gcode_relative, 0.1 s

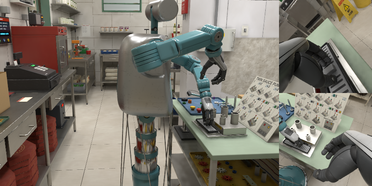R 258 -323 334, -35 43 -83, 94 13 -33, 40, tips 15 19 125, 21 74 125, 4 74 125. L 334 -78 44, 0 -2 -100, -15 99 -2, 33, tips 15 -23 125, 23 -71 126, 6 -71 125. Base. Camera -53 -1414 529, 1 97 -23, 100 -1 0

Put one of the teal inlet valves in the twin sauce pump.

T2 G91 G1 X0.4 Y1.0 Z11.0 A0.0 B0.0 C0.2 S41.4
T2 M100 (thumb) 0.0 2.5 0.0
T2 M100 (index) 0.0 -2.5 0.0
T2 M100 (middle) 0.0 -2.4 0.0
